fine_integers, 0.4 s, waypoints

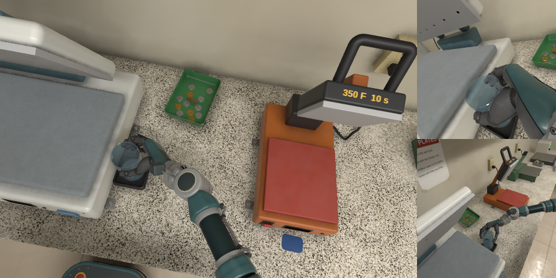R 459 -138 120, -18 84 -51, 98 21 0, 64, tips 15 9 124, 21 87 126, 4 89 126, -12 89 122, -27 86 110. Camera 217 -351 798, 45 1 -89, 17 -98 7
45879,-13802,11997,-13901,-17188,-8019,6396,1459,869,12411,2120,8657,12555,424,8873,12551,-1236,8866,12151,-2710,8610,10961

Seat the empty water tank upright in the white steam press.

45679,-13385,9787,-13908,-17194,-8015,4957,1533,2893,12184,2092,7464,12540,414,8210,12509,-1228,8705,12152,-2703,8614,10959
